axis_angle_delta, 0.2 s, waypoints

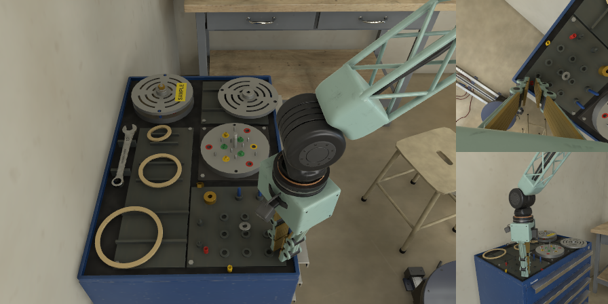R 868 79 32, 0 0 -100, 50 -86 0, 17. Camera 991 469 763, -1 -67 -74, -100 1 0

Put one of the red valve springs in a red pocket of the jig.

position: 0.0 0.0 0.0; gripper: 0.0
